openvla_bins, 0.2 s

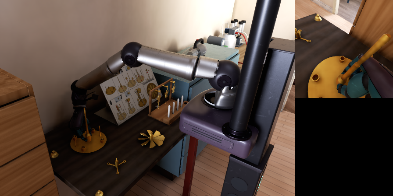R -286 184 1118, 33 82 47, -41 58 -71, 9, tips 14 30 124, 15 63 126, 7 44 69, -10 40 61, -21 40 55. Base. Camera 740, 2 -87 -49

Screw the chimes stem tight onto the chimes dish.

128 128 128 126 188 161 0 128 128 128 128 128 128 128 128 127 128 128 126 128 128 127 128 128 128
